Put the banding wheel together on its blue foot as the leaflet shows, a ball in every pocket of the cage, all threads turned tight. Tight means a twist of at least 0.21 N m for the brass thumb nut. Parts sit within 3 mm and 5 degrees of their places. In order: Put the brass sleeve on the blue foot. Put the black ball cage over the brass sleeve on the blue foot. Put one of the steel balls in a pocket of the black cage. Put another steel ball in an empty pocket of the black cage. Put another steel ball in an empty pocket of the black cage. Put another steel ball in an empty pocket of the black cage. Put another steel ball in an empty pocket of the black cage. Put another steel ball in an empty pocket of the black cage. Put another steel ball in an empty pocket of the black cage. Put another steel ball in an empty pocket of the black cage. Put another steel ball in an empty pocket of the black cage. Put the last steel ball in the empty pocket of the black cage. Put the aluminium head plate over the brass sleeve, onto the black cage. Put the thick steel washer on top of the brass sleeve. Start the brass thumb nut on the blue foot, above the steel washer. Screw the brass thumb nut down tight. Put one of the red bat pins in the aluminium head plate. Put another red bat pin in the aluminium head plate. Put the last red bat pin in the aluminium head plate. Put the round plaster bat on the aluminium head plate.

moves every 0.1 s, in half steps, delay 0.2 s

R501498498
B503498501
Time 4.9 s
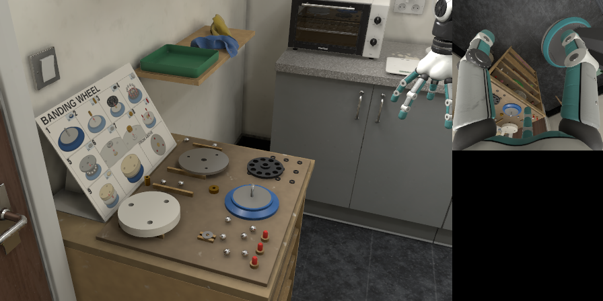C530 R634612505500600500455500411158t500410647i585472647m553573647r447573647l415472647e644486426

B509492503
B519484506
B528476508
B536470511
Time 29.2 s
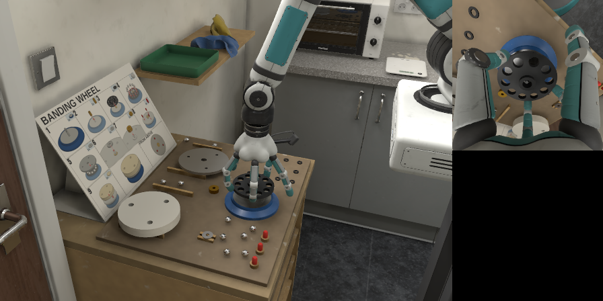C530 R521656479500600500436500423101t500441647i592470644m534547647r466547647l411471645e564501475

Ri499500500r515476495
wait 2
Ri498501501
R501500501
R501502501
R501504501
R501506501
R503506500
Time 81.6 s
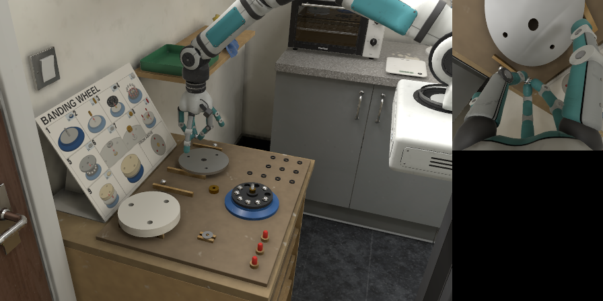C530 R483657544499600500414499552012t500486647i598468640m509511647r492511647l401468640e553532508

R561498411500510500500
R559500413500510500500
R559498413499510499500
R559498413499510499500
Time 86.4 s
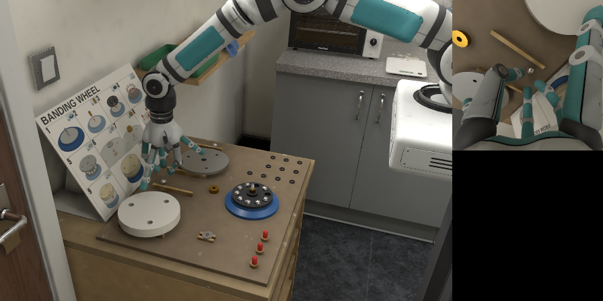C530 R462658501500600501422500562027t500479647i610465632m513517647r488518647l387464629e543535485

R507480551525500491500
R508490564528500488500
R507496568531500488500
R507500565531500488500
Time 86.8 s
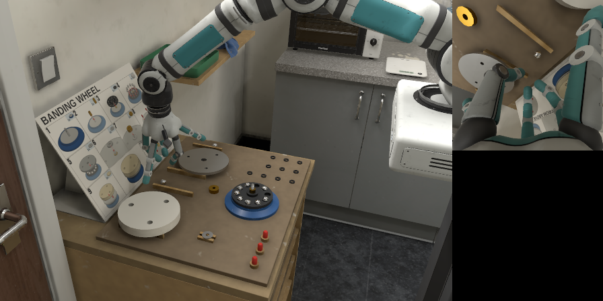C530 R463654511507598519422494562027t500479647i610465632m513517647r488518647l387464629e543536484

R509498559528500491500
R508498547523500494500
R506498531515500495500
R503498514508500497500
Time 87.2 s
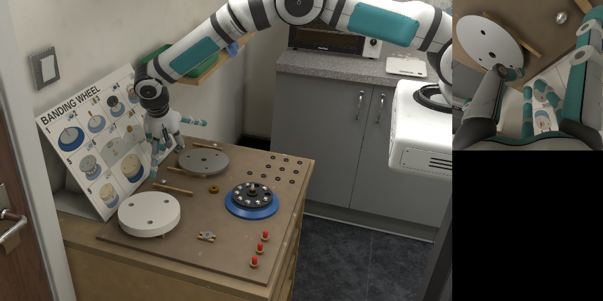C530 R464654523514592537421488560027t500479647i609465632m513517647r488518647l387464629e541541484

hold
hold
R503498503
hold
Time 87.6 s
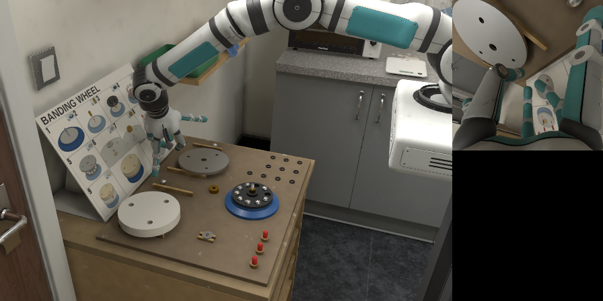C530 R464654526515590542421486559027t500479647i610465632m513517647r488518647l387464629e540544484

hold
R503510497
R503522494
R504522496
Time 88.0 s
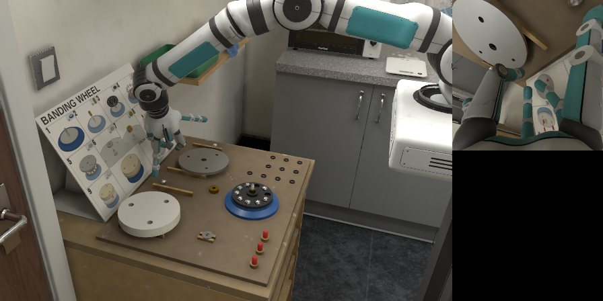C530 R464655526515590542421486559027t500479647i610465632m513517647r488518647l387464629e540544484

R504516499
R508508500
R511500500
R513496498
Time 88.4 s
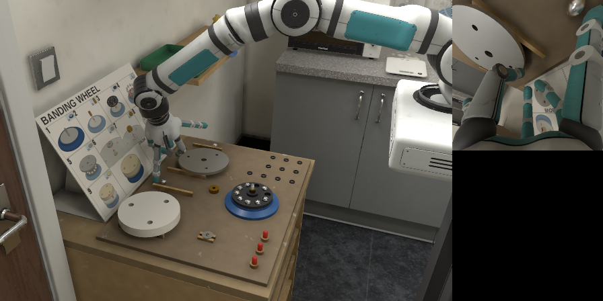C530 R465659525516590542421486559027t500479647i610465632m513517647r488518647l387464629e540547484

R514498497
R514500497
R513498498
R513496498
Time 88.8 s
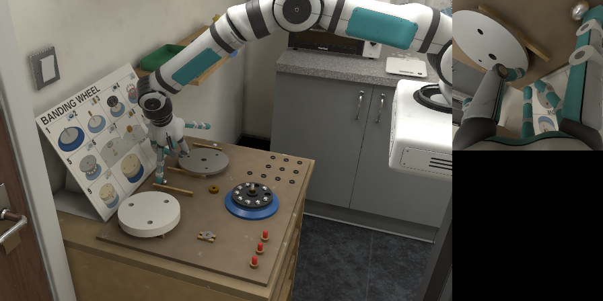C530 R467659525515590542421486559027t500479647i610465632m513517647r488518647l387464629e540545484

R513496498
R514498500
R513498498
R506496500
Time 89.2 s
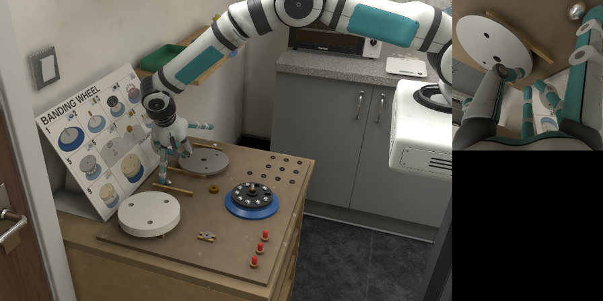C530 R469659524515590542421486559027t500479647i610465632m513517647r488518647l387464629e541542484

R499492501
hold
hold
hold
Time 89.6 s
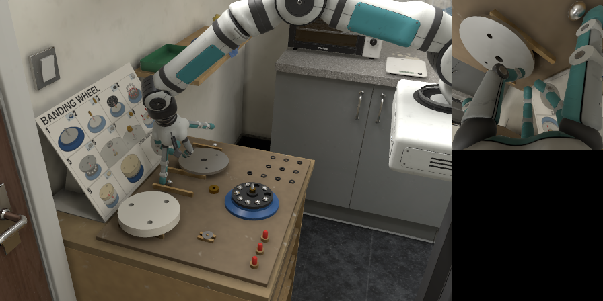C530 R470658524515590542421486559027t500479647i610465632m513517647r488518647l387464629e541541484

R503486503
R503474500
R503466494492506503500
R503468486485512505500t500502500m499499500r501498500
R500474475479516507500t500502499m499499499r501498499
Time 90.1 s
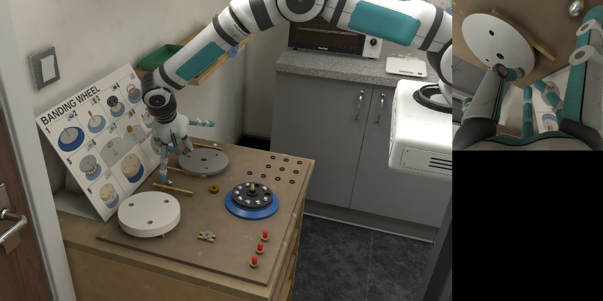C530 R470655524515590542421486559027t500479647i610465632m513517647r488518647l387464629e542539484

R498486462476518510500t500505498i501500499m497497498r502496498l502500502
R498492456475518512500t500501500i503499497m499500500r500499500l500499500
R498496456473518510500t500502499i503499497m499498499r501498499l501500500
R498498456473518510500t500502499i500500499m499498499r502498499l503501503
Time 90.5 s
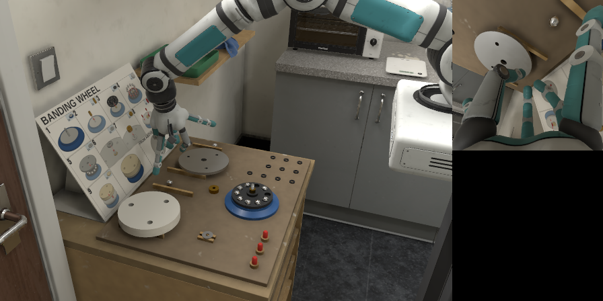C530 R469651517513596524430492571021t500482645i609465633m511515646r489515646l388464630e544533485

R501502456473520510500i498500502l505502504
R499506458473520510500i498501502l504501503
R499512460475518509500i499500501l503501502
R499518466475518509500t500498502i506498494m501502502r499502502l493498494
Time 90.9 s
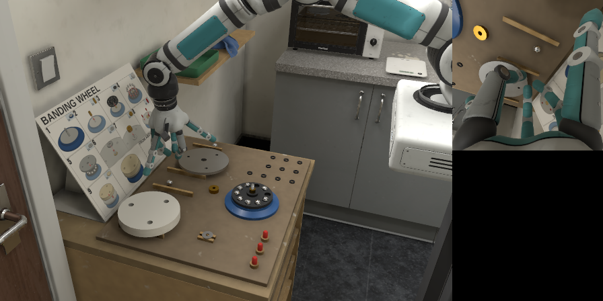C530 R468651506508600503441502581017t500484645i606465635m510514645r491513645l393465634e545530486

R501524473478516509500t500498501m501502501r499501501l493498494
R503522486482512507500t500502499i503499497m499499499r501498499l499500499
R503516494487508504500t500499500i505498495m501500500r499500500l498499498
R503508500494504503500t500499501i504499497m500500501r499501501
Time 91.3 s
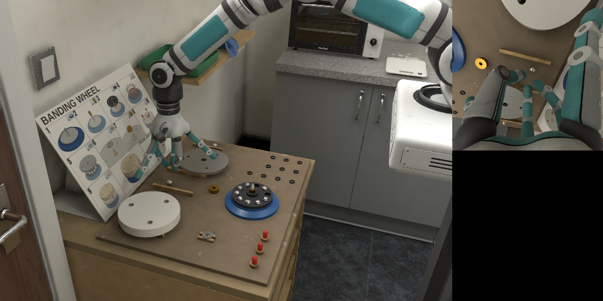C530 R467656498501599486452513587019t500482646i608465634m511515646r490514646l389464631e545532489

hold
R504498501499500501500i504499496l499500499
hold
hold
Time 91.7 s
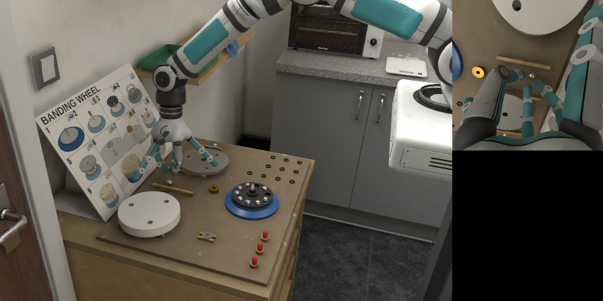C530 R467658498499598482454515587020t500482646i610464632m511515646r489514646l388463630e545532489

hold
R494512506503500494500
R486528512506500491500
R489538509503500494500
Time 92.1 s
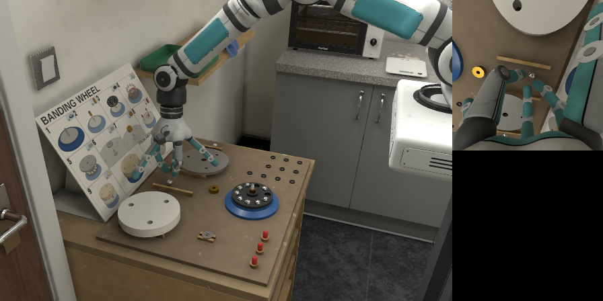C530 R467658498498598481454516587020t500482646i613464629m511515646r489515647l387463629e546532490

R496536504t500501500m499499500r501499500
R503526503500500500500t500505500m497496500r503496500
R503518503
R501508501t500505500m497496500r503496500
